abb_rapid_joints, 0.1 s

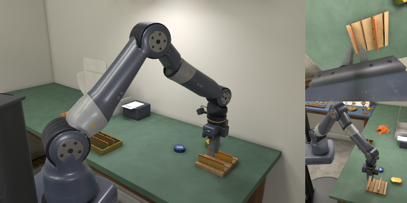R joints 43 49 73 1 58 -113, 447 -361 905, 1 0 -100, 94 -35 1, 20. Torso joints 516. Base. Camera -490 -441 1412, 89 31 -32, 33 -94 0
MoveAbsJ [43.2,49.3,72.5,0.5,57.6,-112.8], vmax, fine, tool0;
g_MoveTo 20.5;
Set_torso [515.7];
Set_base [0.0,0.0,0.0];

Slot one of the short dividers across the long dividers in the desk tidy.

MoveAbsJ [43.1,49.6,72.7,0.4,56.9,-112.6], vmax, fine, tool0;
Set_base [0.0,0.1,0.0];
